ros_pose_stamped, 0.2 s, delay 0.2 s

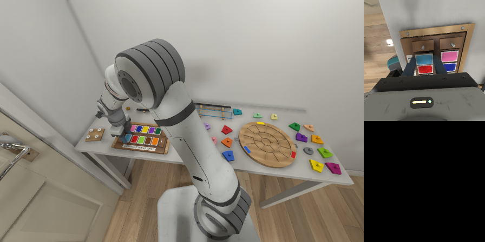R 441 358 859, 1 0 -100, 96 -29 1, 45. Base. Camera 1 138 1444, 65 -10 -75, -15 -99 0
pose: {position: {x: 0.4411, y: 0.3584, z: 0.8586}, orientation: {x: 0.802, y: 0.598, z: 0.004, w: 0.001}}
gripper: {position: 0.0452}
base: {forward: 0.0000, left: 0.0000, turn_left: 0.000}

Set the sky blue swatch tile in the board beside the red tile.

pose: {position: {x: 0.4410, y: 0.3576, z: 0.8517}, orientation: {x: 0.802, y: 0.598, z: 0.004, w: 0.001}}
gripper: {position: 0.0394}
base: {forward: 0.0000, left: 0.0000, turn_left: 0.001}
